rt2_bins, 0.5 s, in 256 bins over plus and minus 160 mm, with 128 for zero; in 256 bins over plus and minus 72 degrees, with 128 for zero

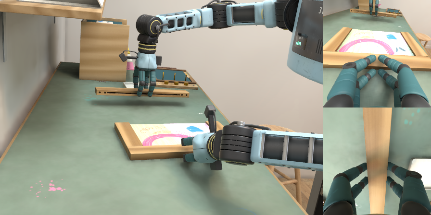R 506 -321 50, 1 0 -100, 15 -99 0, 35, tips 19 -25 130, 19 26 131, -19 26 131, -19 -25 130. L 410 92 28, 11 -89 -45, -98 -16 7, 4, tips 19 10 131, 19 -10 131, -19 -10 131, -19 10 131. Base. Camera 641 898 396, -16 -94 -31, -99 13 10

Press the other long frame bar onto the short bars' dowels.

0 102 213 118 128 128 130 210 128 128 128 128 128 128 128 128 128 128 128 128 128 128 128 128 128 128 247 128 128 128 128 128 128 128 128 128 128 128 128 128 128 128
